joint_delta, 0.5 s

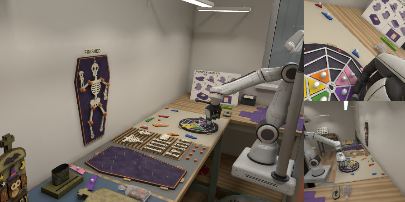R joints -11 -16 137 -62 69 82, 438 -53 10, 0 1 -100, 39 -92 0, 1, tips 25 51 154, 26 81 156, 9 64 89, -14 60 80, -32 59 73. Torso joints 306. Base. Camera -127 1537 641, 52 -81 -28, -83 -56 5

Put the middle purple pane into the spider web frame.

R499500500500501500506t500496500i499504500m500500502r500499501l501500501 B500500500
